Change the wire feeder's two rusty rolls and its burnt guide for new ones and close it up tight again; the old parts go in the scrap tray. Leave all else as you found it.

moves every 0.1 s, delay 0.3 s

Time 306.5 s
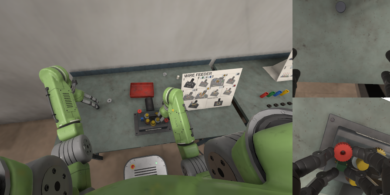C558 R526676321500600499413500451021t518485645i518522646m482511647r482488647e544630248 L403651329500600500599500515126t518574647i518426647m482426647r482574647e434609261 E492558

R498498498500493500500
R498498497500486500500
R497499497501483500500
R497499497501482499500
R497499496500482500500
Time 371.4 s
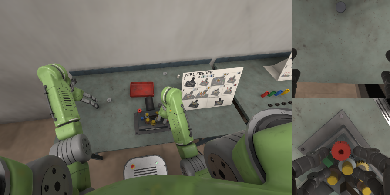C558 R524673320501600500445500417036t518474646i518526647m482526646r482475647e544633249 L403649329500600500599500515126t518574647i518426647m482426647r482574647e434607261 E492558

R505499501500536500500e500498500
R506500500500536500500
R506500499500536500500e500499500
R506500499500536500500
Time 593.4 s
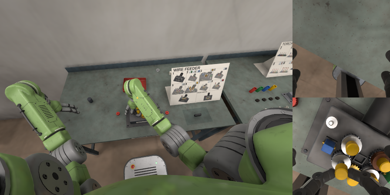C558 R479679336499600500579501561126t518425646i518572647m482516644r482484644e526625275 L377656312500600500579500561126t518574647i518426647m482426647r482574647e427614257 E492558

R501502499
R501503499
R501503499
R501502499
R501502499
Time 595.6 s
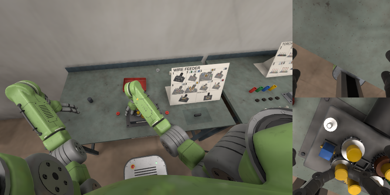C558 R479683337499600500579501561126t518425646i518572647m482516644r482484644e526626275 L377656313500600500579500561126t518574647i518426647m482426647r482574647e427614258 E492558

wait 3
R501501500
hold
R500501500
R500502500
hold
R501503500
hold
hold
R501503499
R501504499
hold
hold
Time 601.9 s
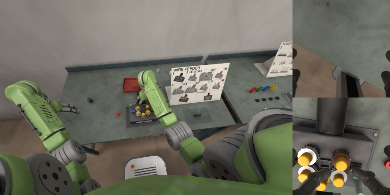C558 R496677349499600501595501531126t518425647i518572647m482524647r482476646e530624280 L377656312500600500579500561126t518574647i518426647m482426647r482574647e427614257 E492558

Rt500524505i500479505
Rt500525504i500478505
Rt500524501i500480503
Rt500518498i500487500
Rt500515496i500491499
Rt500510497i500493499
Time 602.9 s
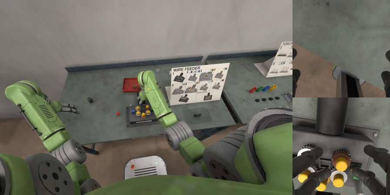C558 R496677349499600501595500531059t518467647i518542651m482524647r482476646e530624280 L377656312500600500579500561126t518574647i518426647m482426647r482574647e427614257 E492558

Ri500496498
hold
R501502499
R502504499
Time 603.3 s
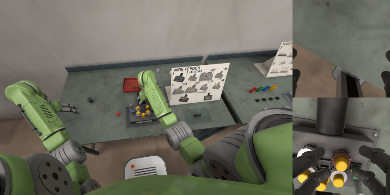C558 R496677349499600501595500531049t518469647i518534648m482524647r482476646e530624280 L377656312500600500579500561126t518574647i518426647m482426647r482574647e427614257 E492558

R502505499
R501505498
R501505499
R501505499
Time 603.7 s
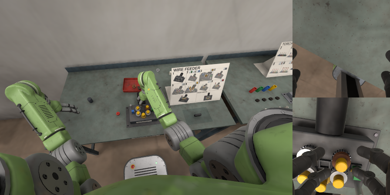C558 R496678349499600501595500531046t518469647i518531647m482524647r482476646e530625280 L377656312500600500579500561126t518574647i518426647m482426647r482574647e427614257 E492558

R501504499
R500503498
R500502498
R501503499
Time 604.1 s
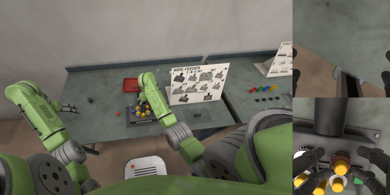C558 R496680349499600501595500531046t518469647i518531647m482524647r482476646e530626280 L377656312500600500579500561126t518574647i518426647m482426647r482574647e427614257 E492558

R501503499
R501502498
hold
R501500499
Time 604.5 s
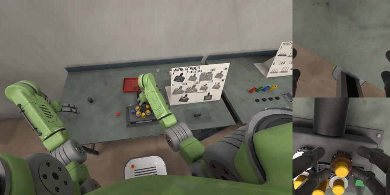C558 R496682348499600501595500531046t518469647i518531647m482524647r482476646e530626279 L377656312500600500579500561126t518574647i518426647m482426647r482574647e427614257 E492558

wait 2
Rm500492500r500510500
Rm500481494r500519494
Rm500480493r500519493
Rm500481492r500519492
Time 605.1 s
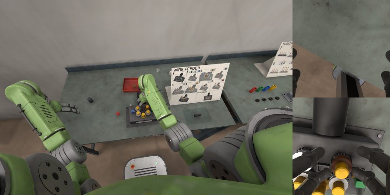C558 R496683348499600501595500531046t518469647i518531647m482524647r482476646e530627279 L377656312500600500579500561126t518574647i518426647m482426647r482574647e427614257 E492558

Rm500481492r500519492
hold
hold
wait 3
R500497499
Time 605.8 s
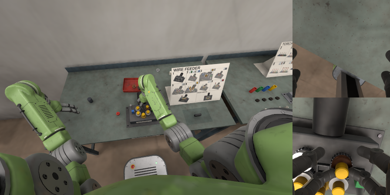C558 R496683348499600501595500531046t518469647i518531647m482516645r482484645e530627279 L377656312500600500579500561126t518574647i518426647m482426647r482574647e427614257 E492558

hold
R501496499
R501495499
R501495499
R501494499
hold
R501499499
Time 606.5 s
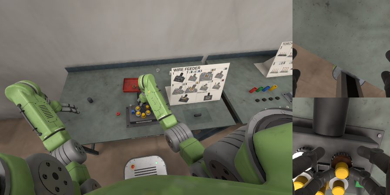C558 R495682348499600501595501531046t518469647i518531647m482517646r482484645e530627278 L377656312500600500579500561126t518574647i518426647m482426647r482574647e427614257 E492558

R501498499
R501497499
R501496499
R501495499
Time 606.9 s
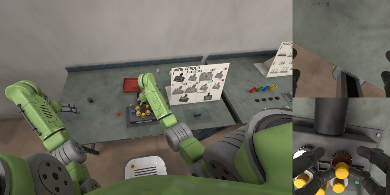C558 R496681348499600501595500531046t518469647i518531647m482516646r482484645e530626279 L377656312500600500579500561126t518574647i518426647m482426647r482574647e427614257 E492558

R501495498
R501495499
R501495500
hold
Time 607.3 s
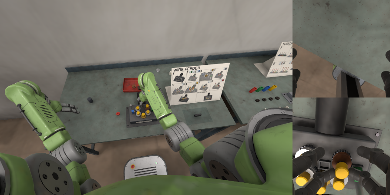C558 R496679348499600501595501531046t518469647i518531647m482516646r482484645e530625279 L377656312500600500579500561126t518574647i518426647m482426647r482574647e427614257 E492558

hold
R501499499
hold
hold
R498493498
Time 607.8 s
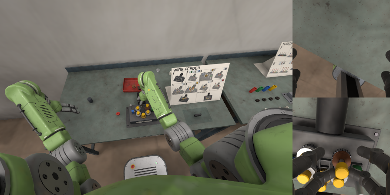C558 R496678348499600501595500531046t518469647i518531647m482516646r482484645e530625279 L377656312500600500579500561126t518574647i518426647m482426647r482574647e427614257 E492558

R494486497
R486485494500499500500
R480489490
R475493485499499500500
R473497482500498500500
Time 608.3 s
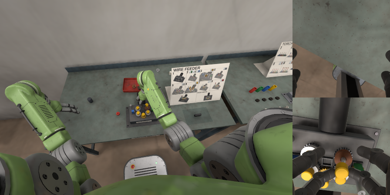C558 R494675348499600501595501531046t518469647i518531647m482516645r482484645e529624279 L377656312500600500579500561126t518574647i518426647m482426647r482574647e427614257 E492558

R473499481500498500500
R473500481500498500500
R473500481500498501500
R474500480500498501500
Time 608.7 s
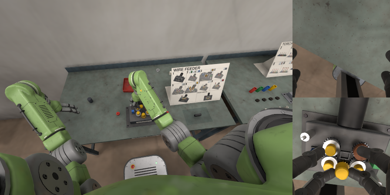C558 R484672342500600501595500533046t518469647i518531647m482516645r482484645e526622279 L377656312500600500579500561126t518574647i518426647m482426647r482574647e428614257 E492558

R474499480499498501500
R474499480
R474500480500498500500
R475500481
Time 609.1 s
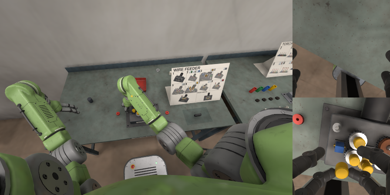C558 R472672334500600501593500536046t518469647i518531647m482516645r482484645e522623277 L377656312500600500579500561126t518574647i518426647m482426647r482574647e428614257 E492558

R476503483500498501500
R477506483
R478512484
R479517484
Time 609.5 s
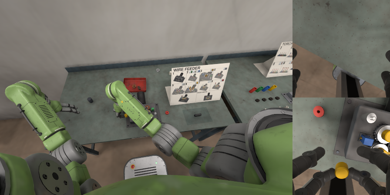C558 R460672326500600501593499538046t518469647i518531647m482516645r482485645e517623275 L377656312500600500579500561126t518574647i518426647m482426647r482574647e428614257 E492558

R480521485
R481522487
R489525491
R497529496
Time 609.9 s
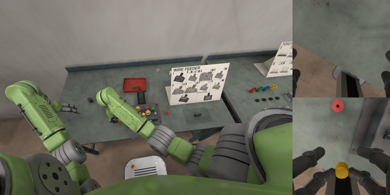C558 R450677319500600500592500539046t518469647i518531647m482516645r482485645e512624274 L377656312500600500579500561126t518574647i518426647m482426647r482574647e428614257 E492558

R501532499
R501531500
R501526501
R502518501
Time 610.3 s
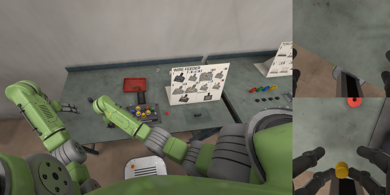C558 R444689315500600500592500539046t518469647i518531647m482516645r482485645e509627274 L378656312500600500579500561126t518574647i518426647m482426647r482574647e428614257 E492558

R502509500
hold
hold
hold
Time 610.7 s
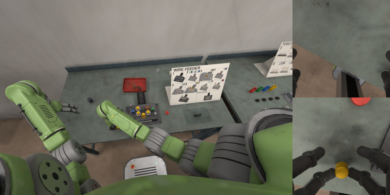C558 R444700316500600500592500539046t518469647i518531647m482516645r482485645e509629274 L377656312500600500579500561126t518574647i518426647m482426647r482574647e428614257 E492558

R501500499
R501501499
R500501499
R500501499
R501501499
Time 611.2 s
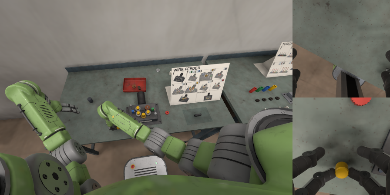C558 R444701316499600500592501539046t518469647i518531647m482516645r482485645e509630274 L377656312500600500579500561126t518574647i518426647m482426647r482574647e428614257 E492558

R501501499
R501501499
R501502500
R501502500
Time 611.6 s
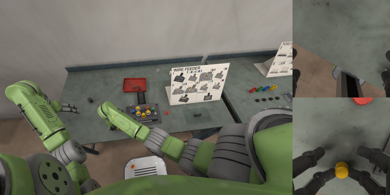C558 R444702315499600500592500539046t518469647i518531647m482516645r482485645e509630274 L377656312500600500579500561126t518574647i518426647m482426647r482574647e428614257 E492558

R501501500
R501501500
hold
R502501499
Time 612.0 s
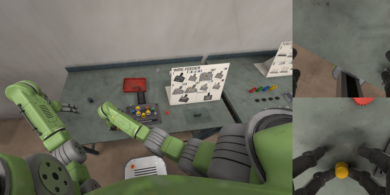C558 R444703316499600500592501539046t518469647i518531647m482516645r482485645e509630274 L377656312500600500579500561126t518574647i518426647m482426647r482574647e428614257 E492558

R502502498
R502502498
R501499499
hold
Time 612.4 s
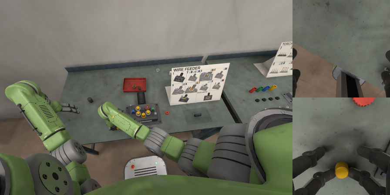C558 R444703316499600500592501539046t518469647i518531647m482516645r482485645e509630274 L377656312500600500579500561126t518574647i518426647m482426647r482574647e428614257 E492558

hold
hold
hold
hold
Rm500490496r500510496
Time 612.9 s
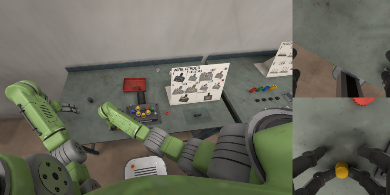C558 R444703316499600500592500539047t518469647i518531647m482516645r482485645e509630274 L377656312500600500579500561126t518574647i518426647m482426647r482574647e428614257 E492558

Rm500512500r500489499
Rm500510499r500491498
Rm500510498r500491497
Rm500512499r500486500
Rm500507501r500491502
Rm500503502r500495503
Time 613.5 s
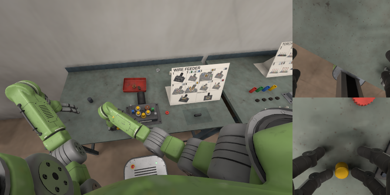C558 R444703316499600500592501539047t518469647i518531647m482524645r482478643e509630274 L377656312500600500579500561126t518574647i518426647m482426647r482574647e428614257 E492558

Rm500500502r500500503
hold
Rm500499501
hold
hold
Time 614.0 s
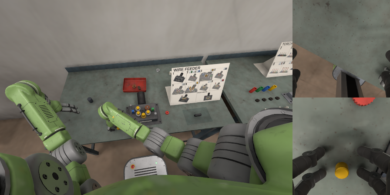C558 R444703316499600500592501539047t518469647i518531647m482532646r482468646e509630274 L377656312500600500579500561126t518574647i518426647m482426647r482574647e428614257 E492558

R502493498
R502485497
R502477499
R502471500
R502467501
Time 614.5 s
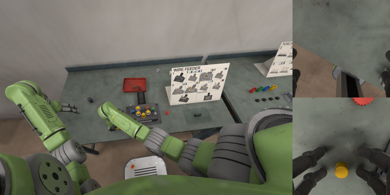C558 R444702316499600500592501539047t518469647i518531647m482531647r482469647e509630274 L377656312500600500579500561126t518574647i518426647m482426647r482574647e428614257 E492558

R504467500
R506468502
R509471504500501499500
R514474507500503499500
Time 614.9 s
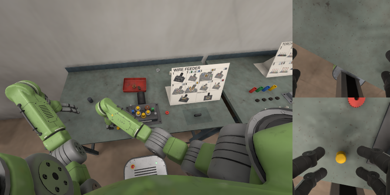C558 R445691316499600501592501539047t518469647i518531647m482531647r482469647e510628274 L377656312500600500579500561126t518574647i518426647m482426647r482574647e428614257 E492558

R520477510500505499500
R523481513500505500500
R525484514500504500500
R527491516500503499500
